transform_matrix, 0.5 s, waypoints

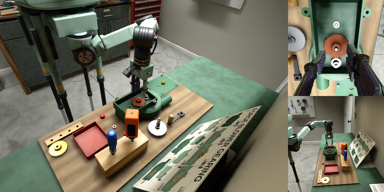R 601 65 147, 0 0 -100, -100 0 0, 40. Camera 994 -318 623, -51 54 -68, 67 74 8
matrix: 0.002 -1.000 -0.002 0.601 -1.000 -0.002 -0.003 0.065 0.003 0.002 -1.000 0.147; gripper: 0.040

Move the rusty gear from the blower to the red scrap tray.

matrix: 0.002 -1.000 0.001 0.600 -1.000 -0.002 -0.002 0.065 0.002 -0.001 -1.000 0.102
